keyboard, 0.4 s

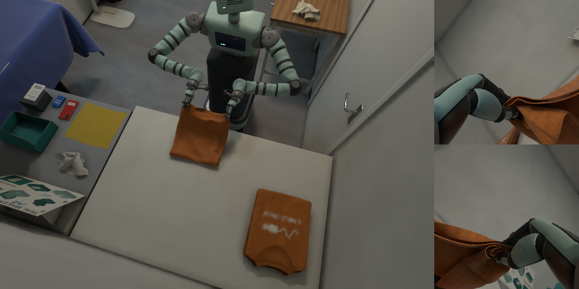R -156 1156 756, -25 58 -77, -19 -81 -55, 0, tips 13 30 105, 17 43 106, 2 42 105. L 64 1153 690, -26 58 -77, 18 81 55, 0, tips 13 -30 106, 18 -43 106, 6 -43 106. Base. Camera 1315, 1 91 42, 100 -1 0

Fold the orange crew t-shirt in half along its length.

R> a5 r29 s17 i7 l2 x1 L> a5 r29 s20 i6 l3 x1
